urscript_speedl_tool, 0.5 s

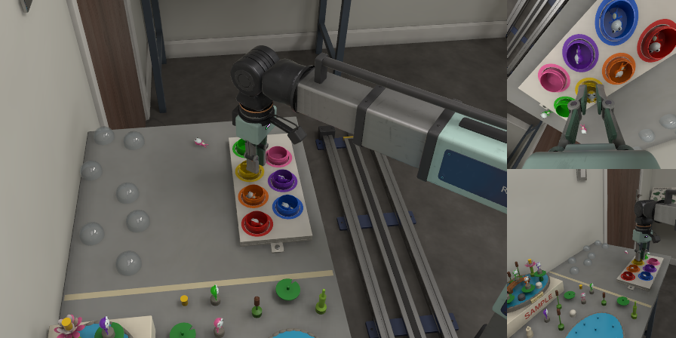R 4 802 801, 0 100 0, -52 0 -85, 15. Base. Camera 861, 0 72 70, 100 0 0

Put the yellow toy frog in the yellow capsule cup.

speedl(in_tool([-0.002, -0.003, 0.015, 0.00, 0.00, -0.01]), a=5)
rq_move(228)
set_base([0.000, 0.000, 0.000])
